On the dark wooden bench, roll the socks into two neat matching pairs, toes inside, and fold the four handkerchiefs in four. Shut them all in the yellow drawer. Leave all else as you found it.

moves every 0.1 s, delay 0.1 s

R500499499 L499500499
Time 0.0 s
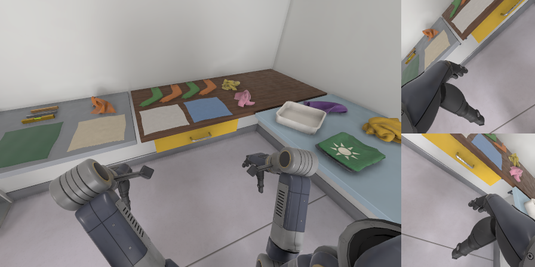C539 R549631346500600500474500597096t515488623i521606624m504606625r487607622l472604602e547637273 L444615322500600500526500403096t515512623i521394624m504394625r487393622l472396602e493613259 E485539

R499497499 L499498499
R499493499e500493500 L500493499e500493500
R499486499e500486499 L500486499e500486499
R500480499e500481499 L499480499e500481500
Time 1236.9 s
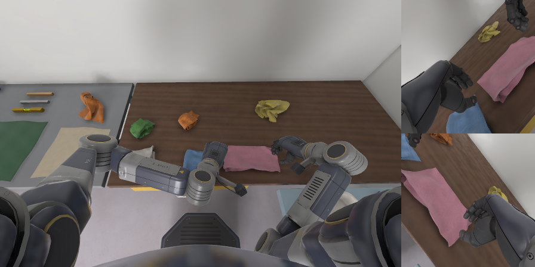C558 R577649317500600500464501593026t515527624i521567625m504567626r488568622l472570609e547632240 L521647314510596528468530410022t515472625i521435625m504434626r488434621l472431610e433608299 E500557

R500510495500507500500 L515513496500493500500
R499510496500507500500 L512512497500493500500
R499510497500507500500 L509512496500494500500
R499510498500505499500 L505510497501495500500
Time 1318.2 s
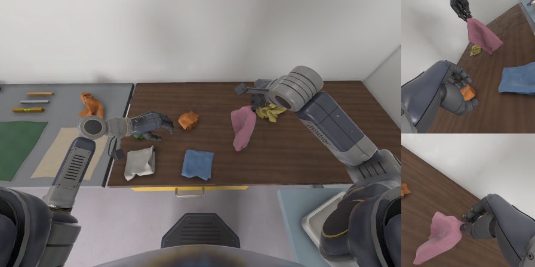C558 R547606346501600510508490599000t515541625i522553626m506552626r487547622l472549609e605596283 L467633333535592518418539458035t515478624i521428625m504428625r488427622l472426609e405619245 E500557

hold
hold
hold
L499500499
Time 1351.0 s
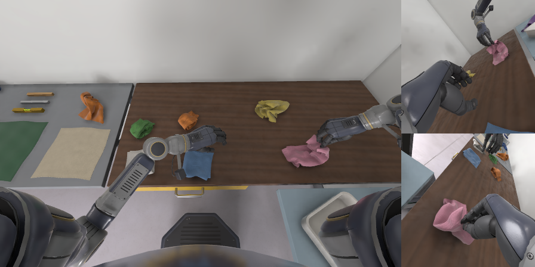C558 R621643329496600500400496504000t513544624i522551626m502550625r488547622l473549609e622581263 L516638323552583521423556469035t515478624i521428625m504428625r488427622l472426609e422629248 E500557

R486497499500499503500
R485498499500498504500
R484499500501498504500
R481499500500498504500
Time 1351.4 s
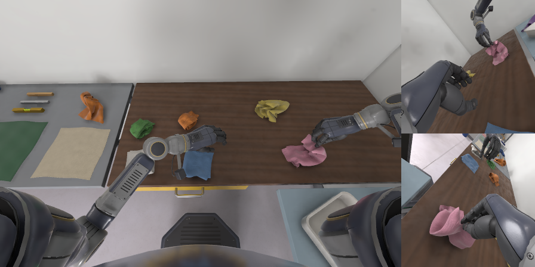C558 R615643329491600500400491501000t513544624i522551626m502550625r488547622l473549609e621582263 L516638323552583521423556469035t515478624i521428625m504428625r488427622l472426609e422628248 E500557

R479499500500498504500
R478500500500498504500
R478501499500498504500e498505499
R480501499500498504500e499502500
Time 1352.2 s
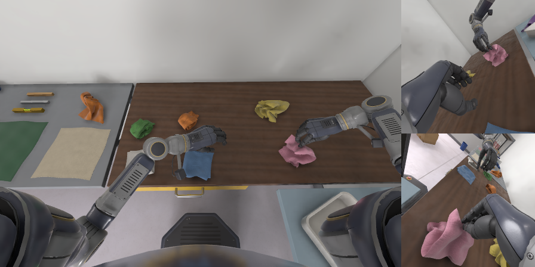C558 R600644329480598499402480496000t513544624i522551626m502550625r488547622l473549609e619587262 L516638323552583521423556469035t515478624i521428625m504428625r488427622l472426609e422628248 E500557

R498507499500500503500
R499508498500500502500
R499509497500500502500
R499509497
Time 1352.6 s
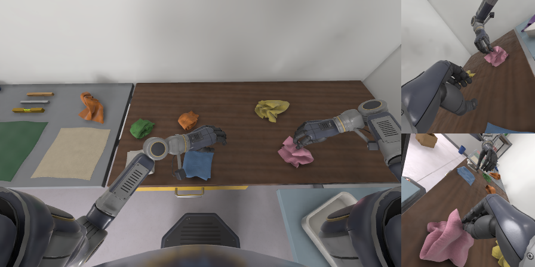C558 R600648329476597499403476496000t513543624i522551626m502550625r488547622l473549609e618589263 L516638323552583521423556469035t515478624i521428625m504428625r488427622l472426609e422628248 E500557

R499507498500500501500
R499504499
hold
R499499499
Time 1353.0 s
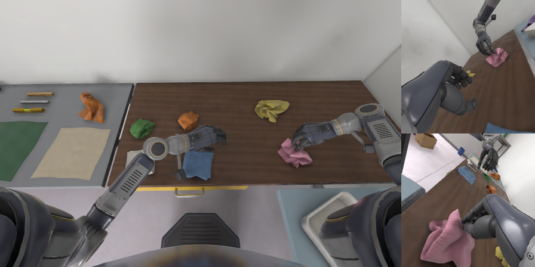C558 R600650329475597499403475496000t513543624i522551626m502550625r488547622l473549609e617590264 L516638323552583521423556469035t515478624i521428625m504428625r488427622l472426609e422628248 E500557

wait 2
R500501498500499499500
R500503498501497499500
R500505498501496499500
R500506498500495498500
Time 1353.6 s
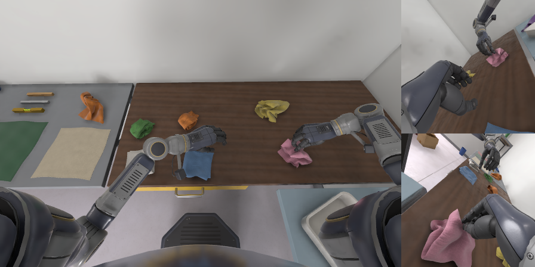C558 R600652328476597499403476493000t513543624i522551626m502550625r488547622l473549609e617590265 L516638323552583521423556469035t515478624i521428625m504428625r488427622l472426609e422628248 E500557

R500508497500494497500
R501509497501494497500
R501510496501495496500
R501510496501497494500
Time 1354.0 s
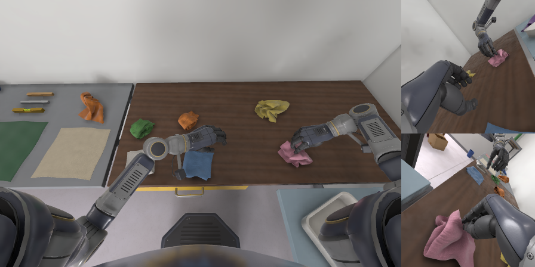C558 R601656327480598498403480485000t513544624i522551626m502550625r488547622l473549609e616591267 L516638323552583521423556469035t515478624i521428625m504428625r488427622l472426609e422628248 E500557

R502509497501498494500
R502507498501498495500e502497500
R501505498501499497500
R500503498501500498500
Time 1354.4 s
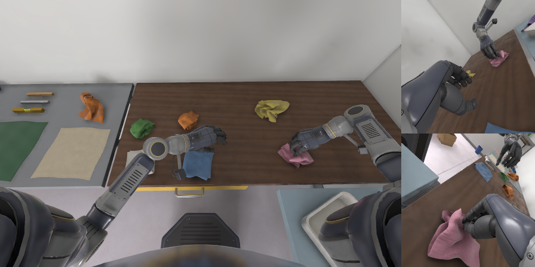C558 R602660327489599498402488481000t513544624i522551626m502550625r488547622l473549609e617590266 L516638323552583521423556469035t515478624i521428625m504428625r488427622l472426609e422629248 E500557

R500502498500500498500
hold
hold
hold
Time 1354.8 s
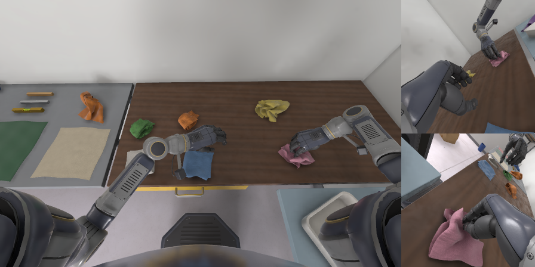C558 R603660326490600498402490481000t513544624i522551626m502550625r488547622l473549609e617590266 L516638323552583521423556469035t515478624i521428625m504428625r488427622l472426609e422628248 E500557

Rt507532482i497479490m503492496r499503500l499503500
Rt504511494i499496497m502504499r499510501l498508501
Rt502484501i499517500m500519501r499522502l498521501
Rt502474502i499523500m501520500r500521500l500522500
Rt504470502i499523499m502516500r501513499
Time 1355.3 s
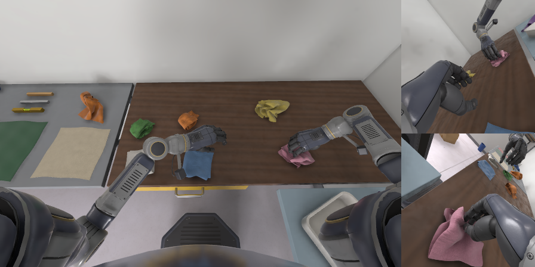C558 R603660326490600498402490481018t514532624i521564626m503566626r487566623l471567610e617590266 L516638323552583521423556469035t515478624i521428625m504428625r488427622l472426609e422628248 E500557

Rt501485500i500512499m501510499r501509498l501509499
Rt500496500i500503500m500505500l501506499
Rm500502500
Rr500502500
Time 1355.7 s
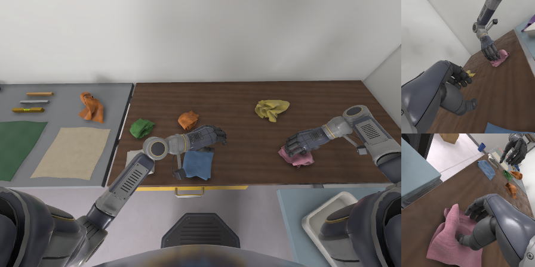C558 R603660326490600498402490481043t515517625i521576626m504576625r488575621l472578609e617590266 L516638323552583521423556469035t515478624i521428625m504428625r488427622l472426609e422628248 E500557

Rt500501500
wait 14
R499494500
R499489500500501500500
R500486499
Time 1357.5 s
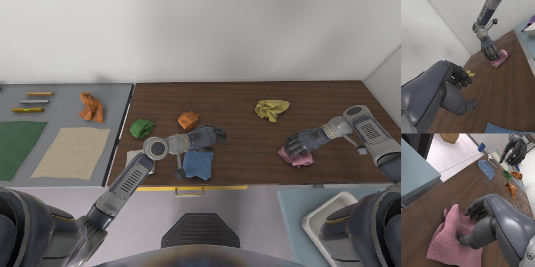C558 R603659327490600498402490482042t515518625i521575626m504576625r488576621l472578609e617589265 L516638323552583521423556469035t515478624i521428625m504428625r488427622l472426609e422628248 E500557

R500485499500502500500
R501484500
R501484501500502500500
R502485501500505500500
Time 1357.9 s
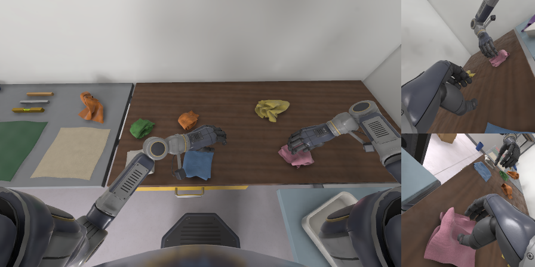C558 R604652327490600498402490484042t515518625i521575626m504576625r488576621l472578609e619587264 L516638323552583521423556469035t515478624i521428625m504428625r488427622l472426609e422628248 E500557

R503486501500507500500e504494494
R505486503500510500500e504494494
R506487506500512500500e503495494
R508487509501514500500
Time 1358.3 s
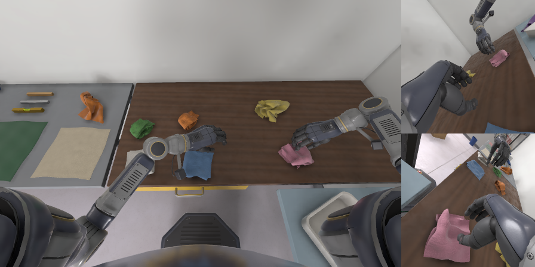C558 R606647328490600499401490497042t515518625i521575626m504576625r488576621l472578609e621585261 L516638323552583521423556469035t515478624i521428625m504428625r488427622l472426609e422628248 E500557

R510487511501515500500
R512488514500516500500
R514488516500517500500
R513489517500517500500
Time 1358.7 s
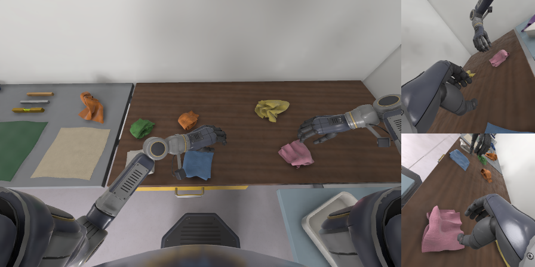C558 R611642334490599502403490520042t515518625i521575626m504576625r488576621l472578609e621584260 L516638323552583521423556469035t515478624i521428625m504428625r488427622l472426609e422628248 E500557

R512490517500516500500
R510490516500516500500e502494501
R508491515501516499500
R507491515501514499500
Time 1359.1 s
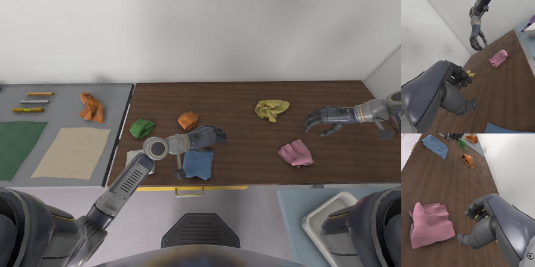C558 R616638342491599504411490544042t515518625i521575626m504576625r488576621l472578609e622582260 L516638323552583521423556469035t515478624i521428625m504428625r488427622l472426609e422629248 E500557

R506492515500513500500
R504493515500513500500
R503494514501512500500
R503495512501510500500
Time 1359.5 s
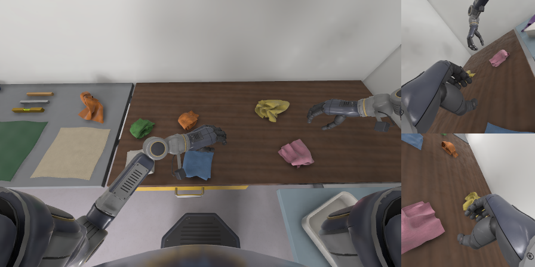C558 R619634349492599506421490561042t515518625i521575626m504576625r488576621l472578609e622581261 L516637324552583521423556469035t515478624i521428625m504428625r488427622l472426609e422628248 E500557

R502496511500509500500
R502496510500508499500
R501496509500507499500e501494504
R501496508500506500500
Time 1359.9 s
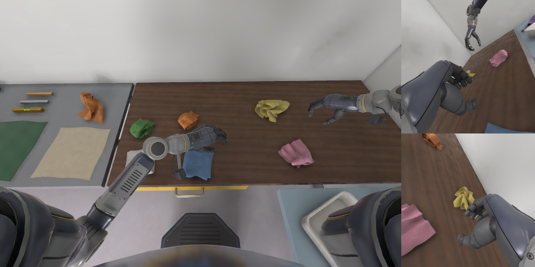C558 R620633355493600507430490571042t515518625i521575626m504576625r488576621l472578609e622580262 L516637323552583521423556469035t515478624i521428625m504428625r488427622l472426609e422628248 E500557

R501497507501505500500
R500498504501503500500
R499499500500501500500
hold
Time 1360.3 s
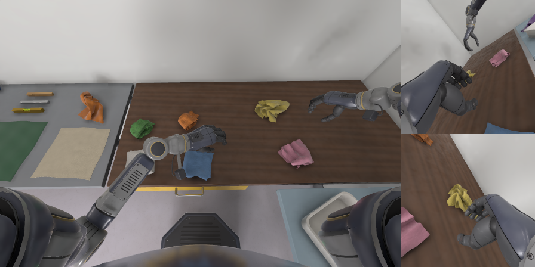C558 R621633357493599508435490575042t515518625i521575626m504576625r488576621l472578609e622580263 L516638323552583521423556469035t515478624i521428625m504428625r488427622l472426609e422628248 E500557

hold
R496500501500500499500t500503500i500497500m500497500r500497500l500497500
R493503503499500499500t500509498i500495499m500498499
R490505505499500499500t500503500i500498500m500497500
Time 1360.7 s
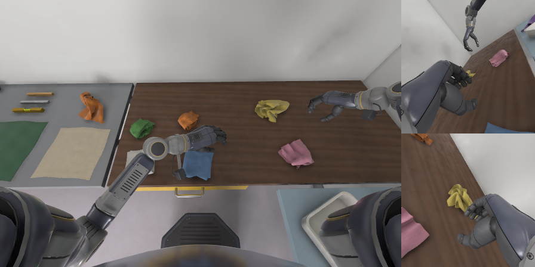C558 R620633358494600507435491575036t515521624i521572625m504574625r488574621l472576609e622580264 L516638323552583521423556469035t515478624i521428625m504428625r488427622l472426609e422628248 E500557

R488506506499500498500
R485507507498500498500
R483509509498500498500t500499500
R482510510498500498500
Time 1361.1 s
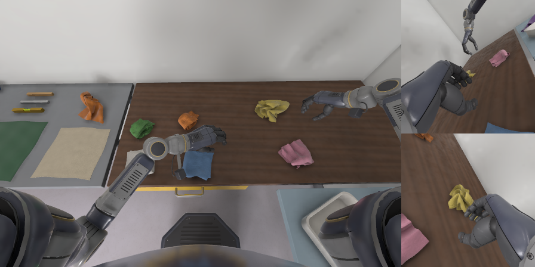C558 R614637362497600504435495575036t515522625i521573626m504572625r488573621l472575609e620581267 L516638323552583521423556469035t515478624i521428625m504428625r488427622l472426609e422628248 E500557

R483509510498500498500
R485508508498500498500
R487507506498500498500e496499510
R489505505e497498508
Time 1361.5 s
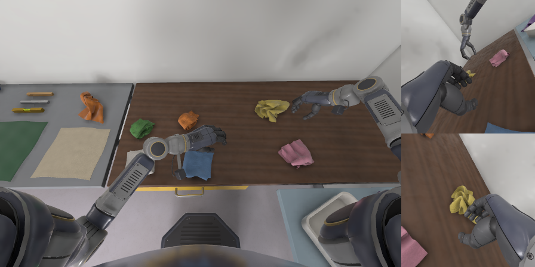C558 R608641366499600501434499576036t515522624i521573626m504572625r488573621l472575609e618581272 L516638323552583521423556469035t515478624i521428625m504428625r488427622l472426609e422628248 E500557

R492503504500500499500
hold
hold
hold
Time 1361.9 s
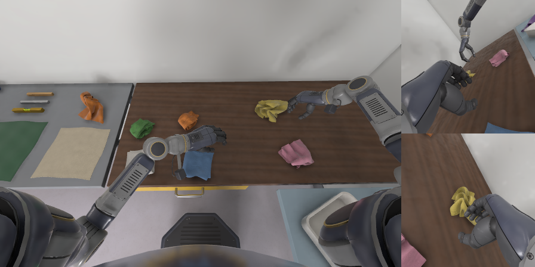C558 R606643367500600500434500576036t515521624i521573626m504572625r488573621l472575609e618581273 L516638323552583521423556469035t515478624i521428625m504428625r488427622l472426609e422628248 E500557

hold
R495500501500502500500t500503500i500496500m500497500r500496500l500496500
R492501504500503500500t500510498i500495499m500498499
R490501506500503500500t500503500i500497500m500498500
R490502506500503500500t501509498i500495499m500497500
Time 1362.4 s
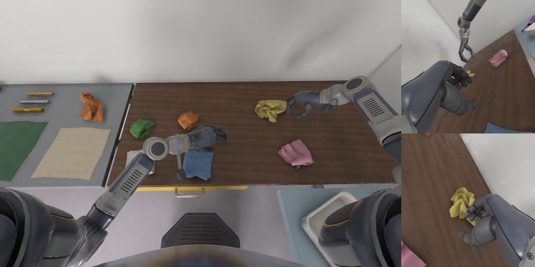C558 R604643369500600500437500578026t515528624i521568625m504570625r488569621l472571609e617582274 L516638323552583521423556469035t515478624i521428625m504428625r488427622l472426609e422628248 E500557

R488503507500504500500t500497501i500500501m500499501
R487504508500506500500i500501500
R486506509500506500500
R485508510500506500500
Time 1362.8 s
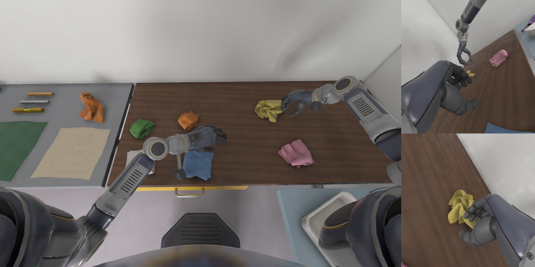C558 R598646373500600500443500582028t515526624i521568625m504569626r488569621l472571609e616582276 L516638323552583521423556469035t515478624i521428625m504428625r488427622l472426609e422628248 E500557

R486510510500507500500e495500509
R487511509500508500500
R489511507500507499500
R491512506500507500500
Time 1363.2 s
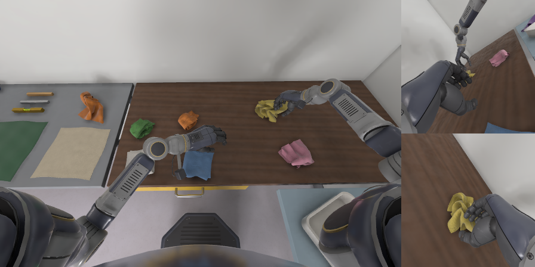C558 R593651377500600499453501588028t515525625i521568625m504569626r488569621l472571609e614583280 L516638323552583521423556469035t515478624i521428625m504428625r488427622l472426609e423628248 E500557

R492512505501505500500
R494512504501503500500
R495511503500503500500
R496510502
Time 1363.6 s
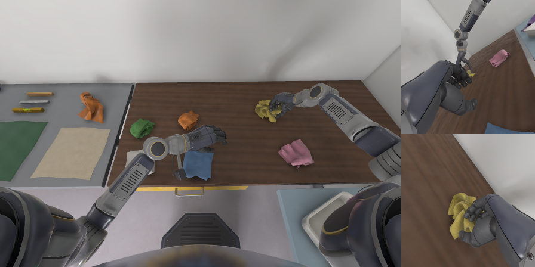C558 R591656379500600500458500591028t515525625i521568625m504569626r488569621l472571609e611586282 L516638323552583521423556469035t515478624i521428625m504428625r488427622l472426609e423628248 E500557

R497508500500502499500
R498506500
R499503500
hold
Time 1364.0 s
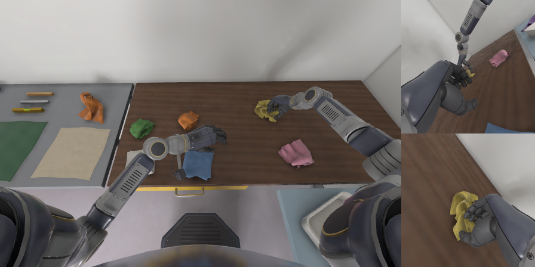C558 R590660380500600499460501592028t515525625i521568625m504569626r488569621l472571609e610587283 L516638323552583521423556469035t515478624i521428625m504428625r488427622l472426609e423628248 E500557

R499499499
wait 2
R499500499
R499502499
R499504499
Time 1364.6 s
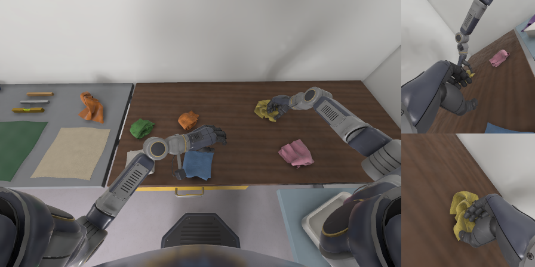C558 R590660380500600499460501592028t515525625i521568625m504569626r488569621l472571609e610587283 L516638323552583521423556469035t515478624i521428625m504428625r488427622l472426609e423628248 E500557

R499505499
R499505499
R499505499501500500500
R499504499
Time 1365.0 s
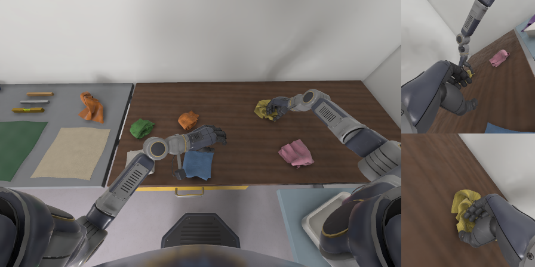C558 R590663380500600500460500592028t515525625i521568625m504569626r488569621l472571609e609589283 L516638323552583521423556469035t515478624i521428625m504428625r488427622l472426609e423628248 E500557

R499503499
R499502499
hold
hold
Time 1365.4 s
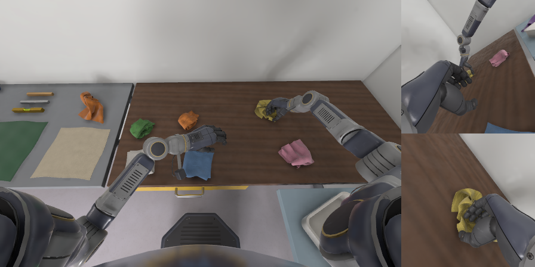C558 R590664380500600500460500592028t515525625i521568626m504569626r488569621l472571609e608590283 L516638323552583521423556469035t515478624i521428625m504428625r488427622l472426609e423628248 E500557

Ri500501501
hold
R499501499
Rm499501499
hold
Ri501502500
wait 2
R499501499t500506500i500495500m501497501r500495500l500495500
R499502499
Rt500506500i500495500m500496501r500495500l500495500
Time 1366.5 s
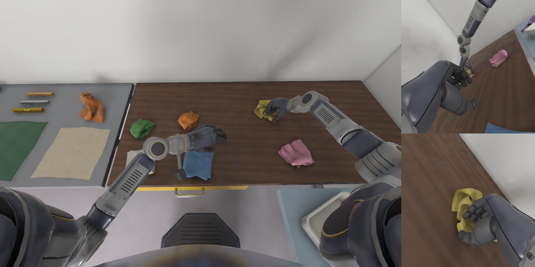C558 R590664380500600501460499592025t515527625i521567626m504568625r488567621l472569609e608590283 L516638323552583521423556469035t515478624i521428625m504428625r488427622l472426609e423628248 E500557

Rt500505500i500494500m500495500r500495500l500495500
R500503498t500505500i500494500m500495500r500495500l500495500
Rt500505500i500494500m500494500r500495500l500495500
Rt499506500i500493500m500495500r500495500l500495500
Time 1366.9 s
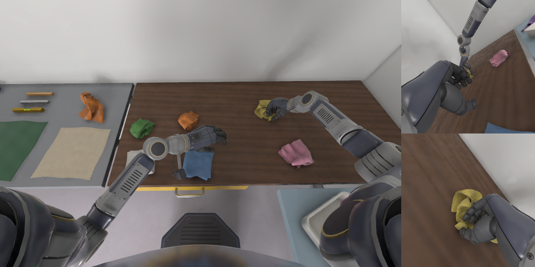C558 R590664380500600501460499592013t516533625i521561626m504562625r488560622l472562609e608590283 L516638323552583521423556469035t515478624i521428625m504428625r488427622l472426609e423628248 E500557

R500503498499500500500t499506500i500493500m500495500r500495500l500495500
Rt500507499i500492499m500494499r500495500l500495500
Rt500509499i500498499m500494500r500495500l501495500
Rt500505499m500495500r500495500l501495500
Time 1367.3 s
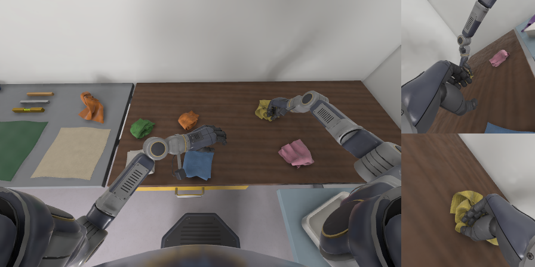C558 R590664381500600501460499592005t515536626i522556627m504556625r487555622l472556609e608590283 L516638323552583521423556469035t515478624i521428625m504428625r488427622l472426609e423628248 E500557

Rm500494500r500494500l500495500
R500503498m500494499r500494500l500495500
Rt500506498i499497499m500498499r500497499l500498500
Rt501521493i499489496m501496497
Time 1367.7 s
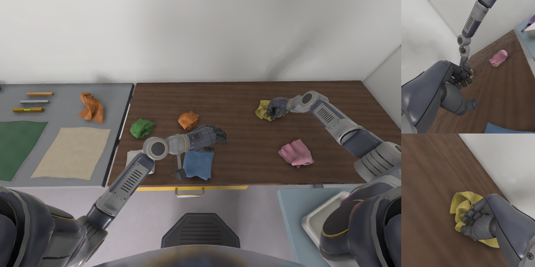C558 R590664381500600501460499592003t515537626i521557626m504552626r487548622l472550609e608590284 L516638324552583521423556469035t515478624i521428625m504428625r488427622l472426609e423628248 E500557

Rt503535484i498481492m501492495
Rt505543476i498476489m501488494r500499500
hold
R500503499
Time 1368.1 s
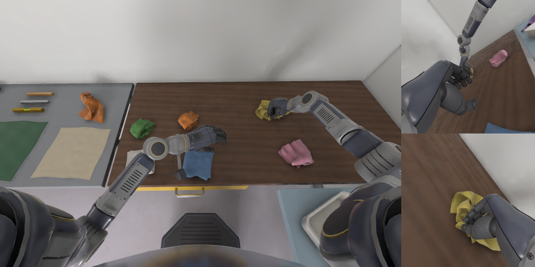C558 R590664380500600500460500592000t516540625i520555626m504553626r487548621l472550609e608590283 L516638323552583521423556469035t515478624i521428625m504428625r488427622l472426609e423628248 E500557

hold
Rl500499500
hold
hold
Rt504541476
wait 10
R499502498
hold
R499503499
hold
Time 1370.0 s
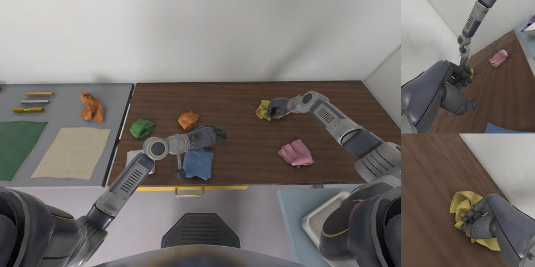C558 R590664380500600501460500592000t517540625i521555626m505553626r487547622l472549609e608590283 L516638323552583521423556469035t515478624i521428625m504428625r488427622l472426609e423628248 E500557

hold
hold
R498501497
R497499496
R497496495
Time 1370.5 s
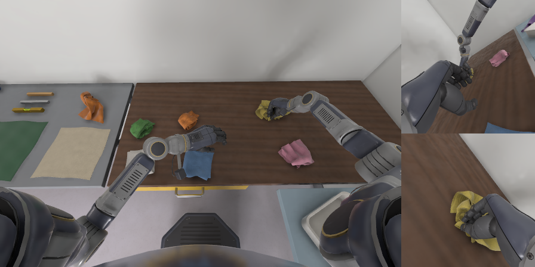C558 R590664380500600500460500592000t517540625i521555626m505553626r487547622l472549609e609590283 L516638324552583521423556469035t515478624i521428625m504428625r488427622l472426609e423628248 E500557

R497493494
R496490493
R495489493
R496489494i497475488
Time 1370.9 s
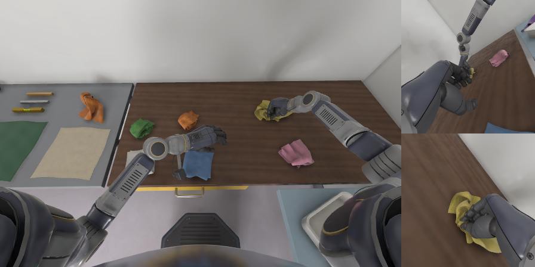C558 R588660377500600500460500592000t516546623i522557627m505544622r487547622l472549609e611588280 L516638323552583521423556469035t515478624i521428625m504428625r488427622l472426609e423628248 E500557

R497491495
R498493495t505535479
R497494496
hold
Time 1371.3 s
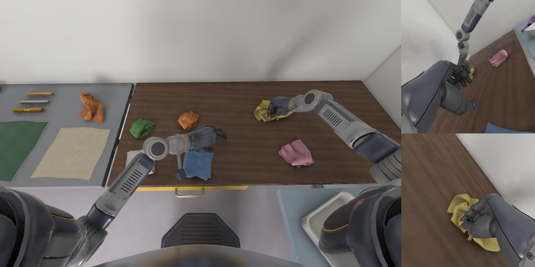C558 R587657375500600500460500592000t516547623i523558627m505544622r487547622l472549609e613587278 L516638323552583521423556469035t515478624i521428625m504428625r488427622l472426609e423628248 E500557

hold
hold
R499499499
R497498498 L499499499
R495497496500501500500 L497498500500499500500
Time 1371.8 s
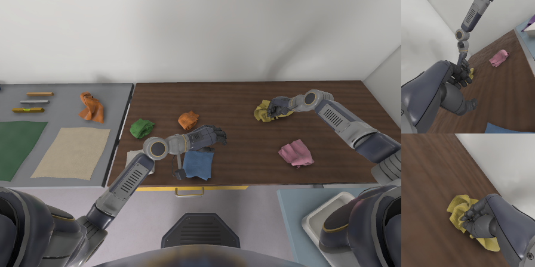C558 R587657375500600500460500592000t516547623i523558627m505544622r487547622l472549609e613587278 L516638323552583521423556469035t515478624i521428625m504428625r488427622l472426609e423628248 E500557

R493496495 L496497500500499501500
R492495494500501500500e503493500 L496497501500499502500
R492495494500501500500 L496497501499499502500
R491495493500501500500 L496497501499499502500
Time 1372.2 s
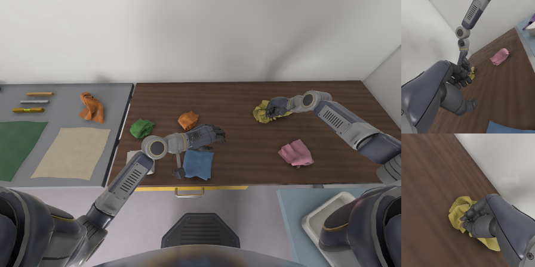C558 R584656373500600500462500592000t516547623i523558627m505544622r487547622l472549609e615584277 L515637324550584521423554467035t515478624i521428625m504428625r488427622l472426609e423628248 E500557

R490495492500502500500 L496497501499498502500
R490494492500502500500 L495496501499498502500
R490494491500502500500 L494496502499498502500
R489494490 L495496502499498502500
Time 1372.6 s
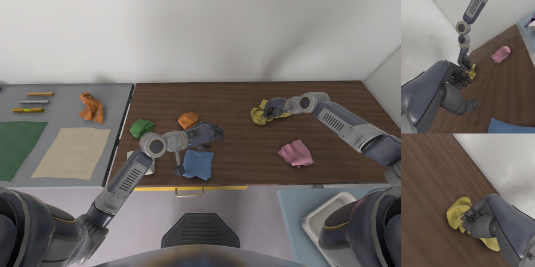C558 R580654370500600500464500593000t516547623i523558627m505544622r487547622l472549609e616583275 L513635325547586521422551464035t515478624i521428625m504428625r488427622l472426609e423628249 E500557

R487493489500502500500 L495495502499498503500
R487494488499503500500 L494495503499498503500
R486494487 L493496503499498503500
R486494486500502500500e504495496 L493496503499498503500
